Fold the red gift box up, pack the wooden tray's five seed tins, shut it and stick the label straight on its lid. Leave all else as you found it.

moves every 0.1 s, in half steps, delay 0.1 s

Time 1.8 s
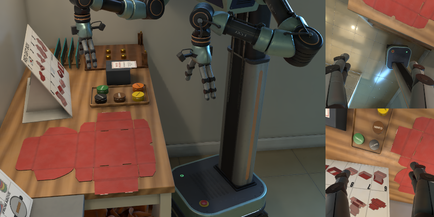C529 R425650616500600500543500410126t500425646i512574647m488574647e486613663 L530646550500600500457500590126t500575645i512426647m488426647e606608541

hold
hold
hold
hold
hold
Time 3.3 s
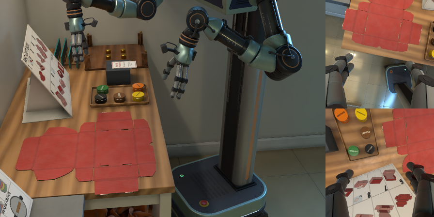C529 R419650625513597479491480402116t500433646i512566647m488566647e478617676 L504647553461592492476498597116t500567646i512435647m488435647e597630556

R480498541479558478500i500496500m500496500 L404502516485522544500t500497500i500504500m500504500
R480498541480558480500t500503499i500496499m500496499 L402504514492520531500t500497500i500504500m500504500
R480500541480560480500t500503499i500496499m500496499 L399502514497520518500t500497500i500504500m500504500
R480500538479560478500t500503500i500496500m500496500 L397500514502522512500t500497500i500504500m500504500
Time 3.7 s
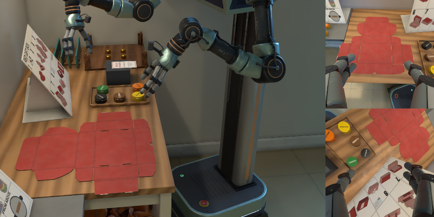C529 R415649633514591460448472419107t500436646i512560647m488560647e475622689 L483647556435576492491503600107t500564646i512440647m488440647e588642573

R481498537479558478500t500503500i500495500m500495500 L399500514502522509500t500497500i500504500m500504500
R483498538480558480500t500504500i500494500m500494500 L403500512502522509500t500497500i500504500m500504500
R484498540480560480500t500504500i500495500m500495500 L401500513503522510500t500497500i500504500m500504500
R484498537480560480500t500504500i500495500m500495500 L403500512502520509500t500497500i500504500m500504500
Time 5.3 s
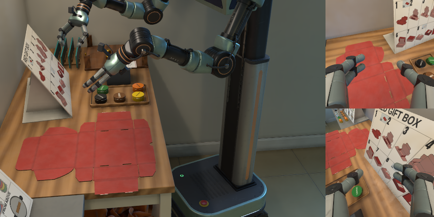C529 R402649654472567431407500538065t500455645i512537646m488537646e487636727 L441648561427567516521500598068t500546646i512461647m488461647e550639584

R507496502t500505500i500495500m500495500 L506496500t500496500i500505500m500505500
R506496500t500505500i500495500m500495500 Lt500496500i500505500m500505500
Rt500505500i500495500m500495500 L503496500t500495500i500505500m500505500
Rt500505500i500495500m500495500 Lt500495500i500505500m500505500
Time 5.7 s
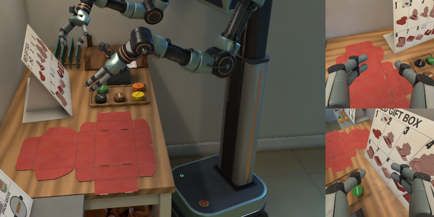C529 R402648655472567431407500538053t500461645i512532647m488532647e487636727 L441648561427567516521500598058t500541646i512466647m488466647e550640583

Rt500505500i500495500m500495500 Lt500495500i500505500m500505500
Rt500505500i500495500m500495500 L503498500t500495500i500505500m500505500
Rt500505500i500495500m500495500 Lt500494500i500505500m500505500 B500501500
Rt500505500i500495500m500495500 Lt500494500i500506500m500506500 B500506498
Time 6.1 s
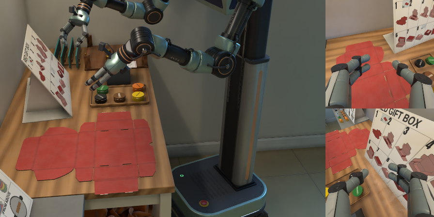C529 R402648655472567431407500538041t500467645i512526647m488526647e487636727 L441648561427567516521500598046t500535646i512472647m488472647e550640583

Rt500505500i500495500m500495500 Lt500494500i500505500m500505500 B500515495
Rt500505500i500495500m500495500 Lt500494500i500506500m500506500 B500524491
Rt500505500i500495500m500495500 Lt500494500i500506500m500506500 B500533488
Rt500505500i500495500m500495500 Lt500494500i500506500m500506500 B501542485
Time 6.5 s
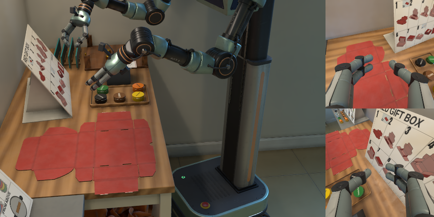C529 R404649653471566431408501539029t500473645i512520647m488520647e490636723 L442648559428567516523501597033t500528646i512478647m488478647e552640578

Rt500505500i500495500m500495500 Lt500494500i500506500m500506500 B501550483
Rt500505500i500495500m500495500 Lt500494500i500506500m500506500 B501554481
Rt500505500i500495500m500495500 Lt500494500i500506500m500506500 B501559479
Rt500505500i500495500m500495500 Lt500494500i500506500m500506500 B501566477
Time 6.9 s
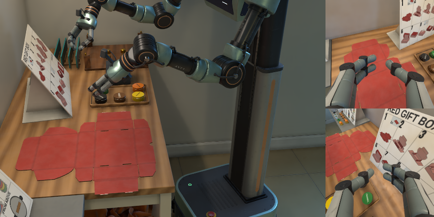C529 R412648641468567433410500543017t500480645i512514647m488514647e501636708 L446648545429567520528500596018t500521646i512485647m488485647e556640561

Rt500505500i500495500m500495500 Lt500494500i500506500m500506500 B501568476
Rt500505500i500495500m500495500 Lt500494500i500506500m500506500 B502569475
Rt500505500i500495500m500495500 Lt500494500i500505500m500505500 B502569476
Rt500505500i500496500m500496500 Lt500494499 B501568476
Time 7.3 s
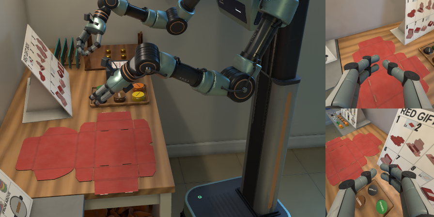C529 R423648626463567435413500550005t500486645i512508647m488508647e516636686 L449648528430567525535500594004t500513646i512492647m488492647e559640536

Rt500505500 Lt500494499 B501568476
Rt500505500 Lt500494498i500505498m500505498 B502563477
Rt500501500m500499500 Lt500485493i500513494m500513494 B501558479
Rt500509496i500492497m500492497 Lt500478486i500519489m500519489 B501554481
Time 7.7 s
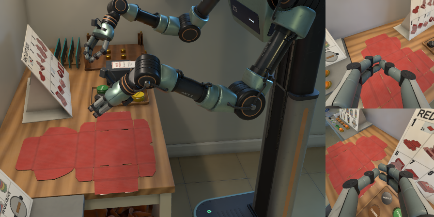C529 R432648610458567438417500556000t500492645i512505647m488505647e529636664 L451648511432567530541500591000t500506645i512496647m488496647e561640510

Rt500519489i500484492m500484492 Lt500477485i500519489m500519489 B501547484
Rt500527481i500477486m500477486 Lt500478485i500518489m500518489 B501539486
Rt500526482 Lt500476484i500520488m500520488 B500532488
Lt500476484 B500522492
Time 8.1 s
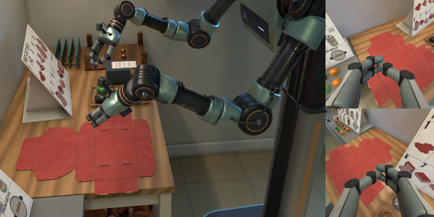C529 R437648598455567441420500560000t500497643i512500645m488500645e537636647 L451648498434567534546500589000t500502643i512500645m488500645e562640492

Rt500522485i500482489m500482489 Lt500477484 B500513495
Lt500479486i500518489m500518489
Lt500480486
hold
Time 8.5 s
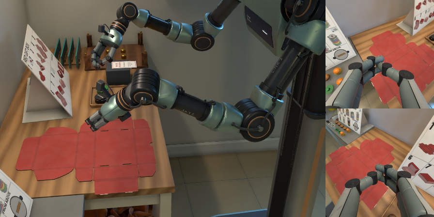C529 R439648595454567441421500562000t500499641i512499644m488499644e540636642 L451648494434567535547500588000t500500642i512501644m488501644e562640486

hold
Lt500479485
hold
hold
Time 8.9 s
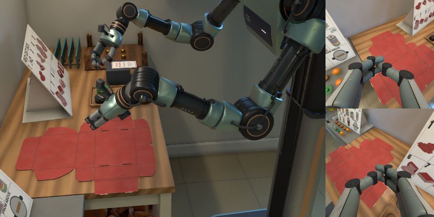C529 R439648596454567441421500562000t500500641i512499644m488499644e540636642 L451648495434567535547500588000t500500642i512501644m488501644e562640487

hold
hold
hold
hold
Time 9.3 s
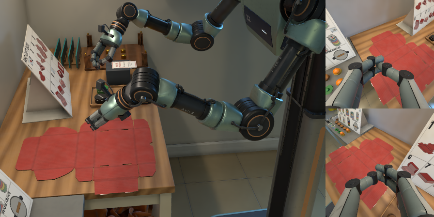C529 R439648595454567441421500561000t500500641i512499644m488499644e540636642 L451648495434567535547500588000t500500642i512501644m488501644e562640486

hold
hold
hold
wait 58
R490540495 L490540498
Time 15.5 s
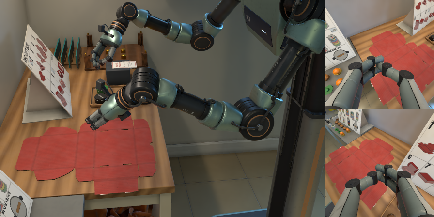C529 R439648595454567441421500561000t500500641i512499644m488499644e540636642 L451648495434567535547500588000t500500642i512501644m488501644e562640486

R477584491 L478584495
R471600488 L471604493
R470602489 L469604492
R471598490 L472598492
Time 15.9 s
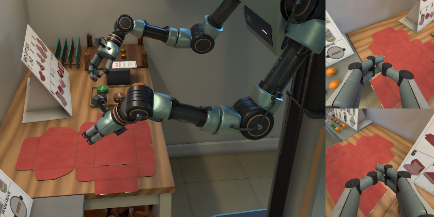C529 R434663594455567441421501561000t500500641i512499644m488499644e539637636 L447663494435567535547500588000t500500642i512501644m488501644e562640488

R475596489 L476596494
R482590491 L482592497500498500500
R489584493 L489584499
R495574497 L494574502
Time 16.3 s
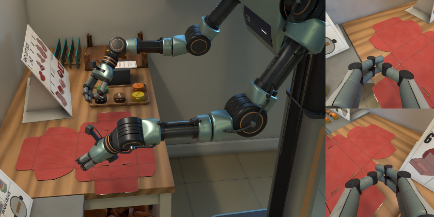C529 R428684592455566441421501561000t500500641i512499644m488499644e534636629 L441684493435567535547500588000t500500642i512501644m488501644e557637488

R497562497 L498564501
R502546499 L500546500
R503530500 L503530500
R503512500 L503512500
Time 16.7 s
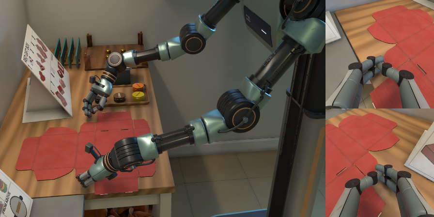C529 R427699591454567441421500561000t500500641i512499644m488499644e529633626 L439699493435567535547500588000t500500642i512501644m488501644e552634488

hold
Lt500478485m500518489
hold
Lt500479485
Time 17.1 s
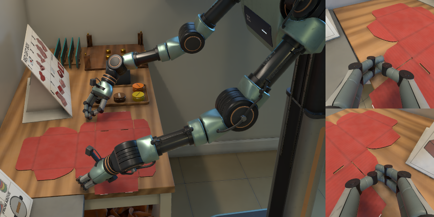C529 R427700591454567441421500561000t500500641i512499644m488498644e528632625 L439700493434567535547500588000t500500642i512501644m488501644e551633488

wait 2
R503502500 L503502500
R503504500 L503506500
R503506500
L506506500
Li500519488
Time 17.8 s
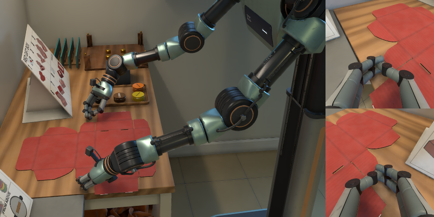C529 R427701591454566441421500562000t500500641i512499644m488498643e528631625 L439700493434567535547500588000t500500642i512501644m488502644e550633488

Lt500479485
hold
R509504495 L508504506i500518489
R518500487 L516502516
R527498485 L524500519
R530498493 L530500514
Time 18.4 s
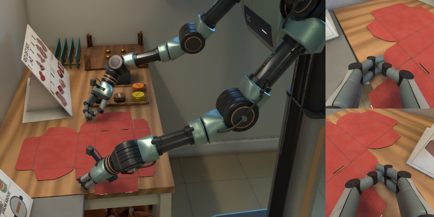C529 R428701590454567441421500562000t500500641i512499644m488497643e530633625 L440700494434567534547500588000t500500642i512501644m488502644e552634489

R533498499 L533500508
R533498501 L534500506
R533500501 L535500504
R533500501500498500500 L538500505
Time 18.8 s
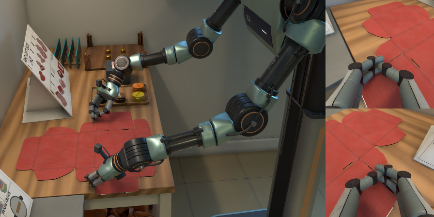C529 R434700589454567441421500562000t500500641i512499644m488498643e537638627 L446700496434567534547500588000t500500642i512501644m488502644e560639491

R534500503 L539500503
R534500503 L539500503500498500500
R534500503500498500500 L538500505
R535500504 L538500505
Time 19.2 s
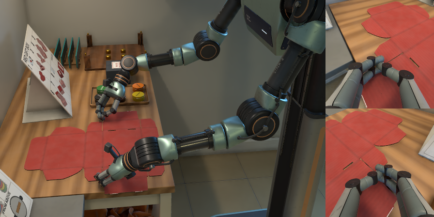C529 R441700590455567441421500561000t500500641i512499644m488498643e545641629 L453700497434567534546500589000t500500642i512501644m488502644e568643492

R535500504 L539500503
R534500503 L539500503500498500500
R533500501500498500500 L539500503
R531500503 L538500505
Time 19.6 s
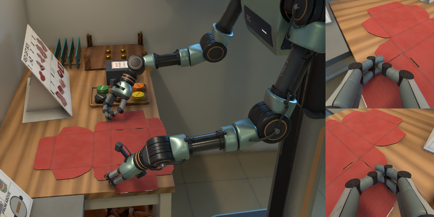C529 R448700591455567441420500560000t500500641i512499644m488498643e552644631 L461700498434567533545501589000t500500642i512501644m488502644e577646493

R532500504500498500500 L537500503
R532500504 L537500503502498499500
R534500503 L538500502
R534500503500498500500 L539500503
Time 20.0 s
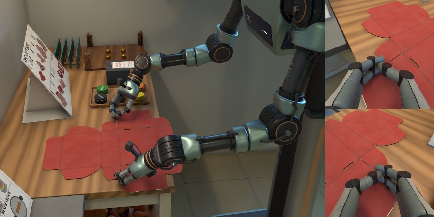C529 R454700591456567440419500559000t500500641i512499644m488498643e558645633 L468700499433567533544500590000t500500642i512501644m488502644e585648494

R534500503 L538500505
R532500504 L538500505500498500500
R531500503 L537500503
R533500501500498500500 L537500503
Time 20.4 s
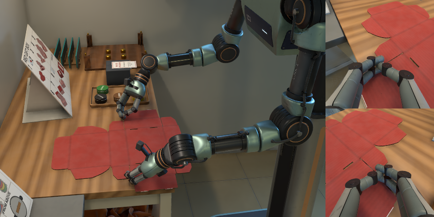C529 R461700592456567440419500559000t500500641i512499644m488498643e564646636 L476700499433567532544500590000t500500642i512501644m488502644e593649494

R527500504 L530500501
R517498504 L523498499
R505488503 L510488497
R497472503 L499472496
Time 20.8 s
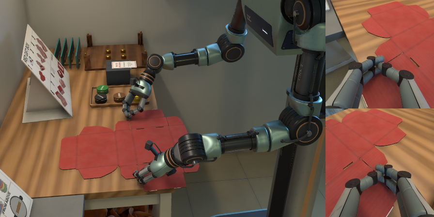C529 R466700593457567440419500558000t500500641i512499644m488498643e569646638 L482700500433567532543500590000t500500642i512501644m488502644e599649494

R494456502 L495456494
R495446504 L496446495
R500458503 L500458497
R501480502 L502480499
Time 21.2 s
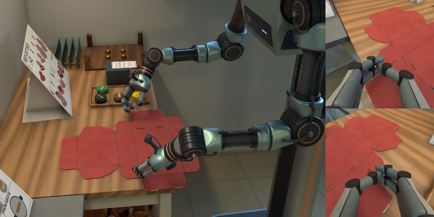C529 R465692593457567440419500558000t500500641i512499644m488498643e569646641 L481692499433567532543500590000t500500642i512501644m488502644e599649493

R502494499
L500498500
hold
hold
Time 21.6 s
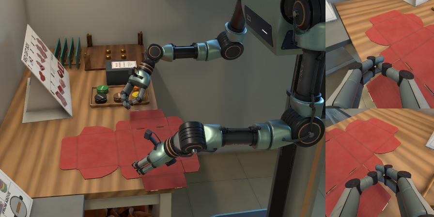C529 R465690594457567440419500558000t500500641i512499644m488498643e569645641 L481690498433567532543500590000t500500642i512501644m488502644e599649492

hold
R500500500 L500498500
hold
hold
hold
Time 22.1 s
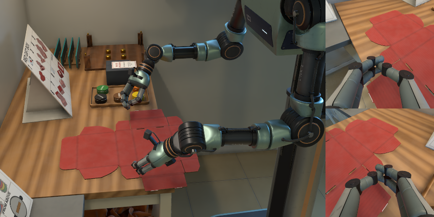C529 R465690593457567440418500558000t500500641i512499644m488498643e569645641 L481690498433567532543500590000t500500642i512501644m488502644e599649492

R543496479500486500500t500520486i500483489m500484490 L489490499523504499500t500480486i500517489m500517490
R584496460497474500500t500509494i500493495m500494496 L475482498546508495500t500494494i500503496m500503496
R602496450497470500500t500490501i500512501m500513501 L468476490555510493500t500519503i500482502m500479503
R599496450498468501500t500478504i500522503m500519503 L469476492556510492500t500530504i500470503m500465503
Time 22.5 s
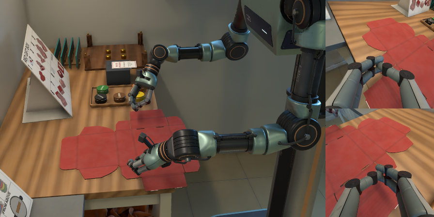C529 R476690588464566434412500548000t500499641i512500644m488499644e574646641 L477688499436560548546480586000t500501641i512499644m488500644e595648486

R598496451498468501500t500478505i500520503m500520503 L471476493555510493500t500535505
R599496453497468500500i500515502m500517503 L471478496556510495500i500477501m500479501
R596496456497470500500t500493501m500509501 L472482498555510493500
R593496455497470500500 L475486498550510494500
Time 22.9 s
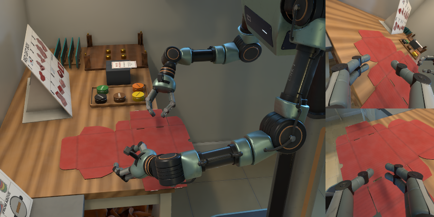C529 R498689577480566427404500526026t500478646i512521647m488520647e586647638 L471683498443537573550445567050t500535646i512469647m488467647e581644477

R596498453497470500500m500502500 L480502501536506496500
R593500455497470500500 L486524509517502499500
R574514466498476501500 L494540515506500500500
R547534478500484500500 L500546516
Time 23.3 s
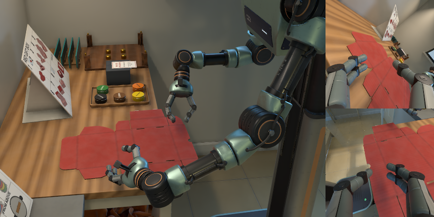C529 R518689568496564424400500505030t500476646i512523647m488523647e597646629 L467685499447521582551431551055t500537646i512464647m488465647e566639476

R523550491 L502534512
R507552499 L500514506
R501542502
R501532502
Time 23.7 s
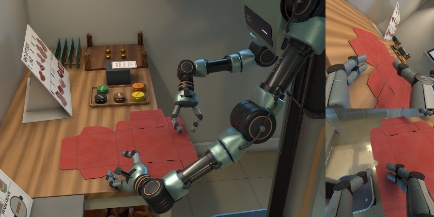C529 R522700566499564424400500501030t500476646i512523647m488523647e600646624 L466691501447521582551431551056t500537646i512464647m488465647e560636477

R503528500500500500500
R503526500
R501516502
hold
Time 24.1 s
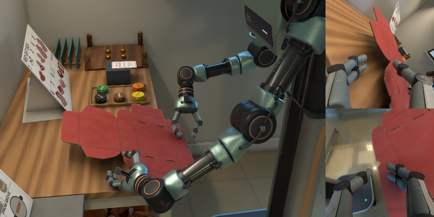C529 R523706566500564423400500500030t500476646i512523647m488523647e598647624 L466691501447521582551431551056t500537646i512464647m488465647e560636477

hold
hold
hold
R501500502m500501500
hold
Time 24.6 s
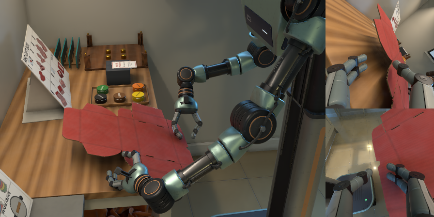C529 R522706566500564424400500500030t500476646i512523647m488522647e598647624 L466691501447521582551431551056t500537646i512464647m488465647e560636477

hold
hold
L498498525
Rm500502500 L493498550
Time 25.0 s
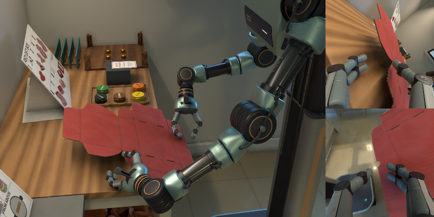C529 R522706566500564424400500500030t500476646i512523647m488522646e598647624 L466691500447521582551431551056t500537646i512464647m488465647e560636477

L493496563
L493496560
R500500500 L493498560
R500500500m500502501 L492498556
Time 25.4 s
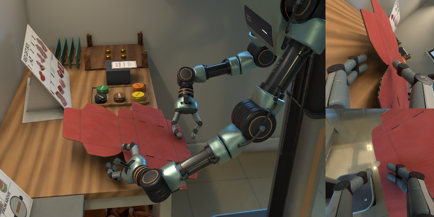C529 R522706566500564424400500500030t500476646i512523647m488523646e598647624 L465691512447521582551431551056t500537646i512464647m488465647e562639484

L494498534
L499498511
hold
hold
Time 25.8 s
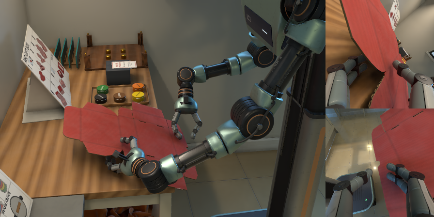C529 R522706566500564424400500500030t500476646i512523647m488523646e598647624 L463691520447521582551431551056t500537646i512464647m488465647e562640488

R501488502
R501478502
R503472500m500502501
R502472499
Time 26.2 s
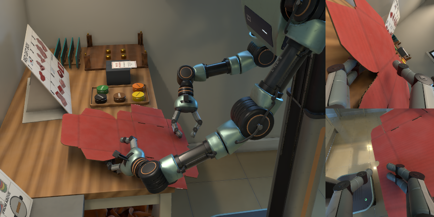C529 R522704566499564424400500501030t500476646i512523647m488523647e599647624 L463691520447521582551431551056t500537646i512464647m488465647e562640488

R502468499m500501500
R500462500m500499499
R499458498
R489456496500498500500
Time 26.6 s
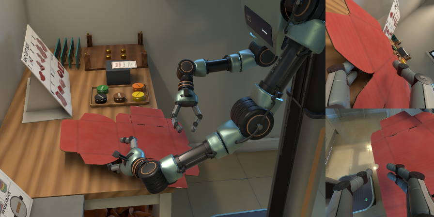C529 R522697566499565424400500501031t500476646i512523647m488524647e600646624 L463691520447521582551431551056t500537646i512464647m488465647e562640488

R460468484500494503500
R429484471498490504500
R409494464498488504500
R408500465500488506500
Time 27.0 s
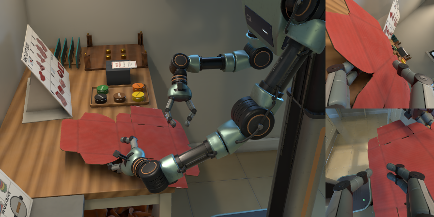C529 R514691562501564423400498497030t500476646i512523647m488523646e591648621 L463691520447521582551431551056t500537646i512464647m488465647e562640488

R430512473500490506500
R456526482500494503500
R481538493
R496544498501500502500
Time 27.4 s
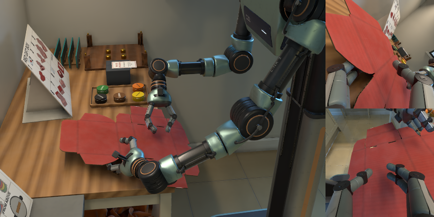C529 R498694556506564423401496489030t500476646i512523647m488523646e573649615 L463691520447521582551431551056t500537646i512464647m488465647e562640488

R501540502
R504534502 Li500502500
R507526505m500501502
R510522505 Li500505500
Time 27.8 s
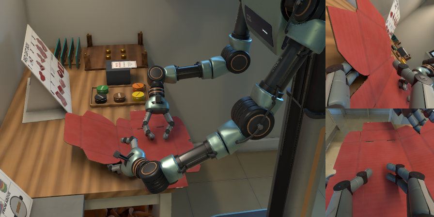C529 R496700555504563423401493489029t500476646i512523647m488521645e570649614 L464691520447521582551431551057t500537646i512461647m488465647e562640488

Rm500503503 Li500506500
Li500507499
Rm500504504 L501492502500502500500
L512468498507510502500i500507499
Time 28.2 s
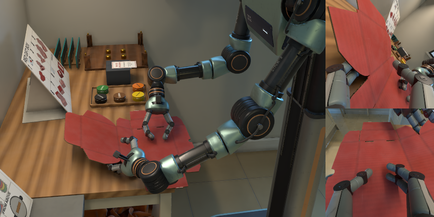C529 R496700555504563423401492489029t500476646i512523647m488521645e571649614 L463691520447521582551431551057t500537646i512461647m488465647e562640488

Rm500505504 L523442496512520505500i500507499
Rm500506504 L530430495513524510500
L534428497510526512500i500507499m500501499
Rm500507504 L538432499504526515500
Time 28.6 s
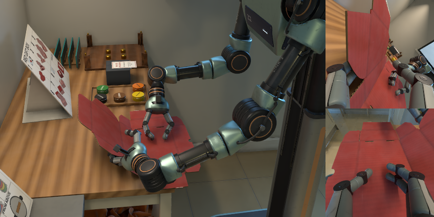C529 R496700555504563423401492489029t500476646i512523647m488520645e571649614 L468681519457513589559429539057t500537646i512464646m488462647e563640485

Rm500508504 L540434501500524516500m500504499
L545436504496520517500i500501500m500505499
Rm500509505 L549440508492516515500i500497501m500506500
L554444515489514517500i500495501m500507500
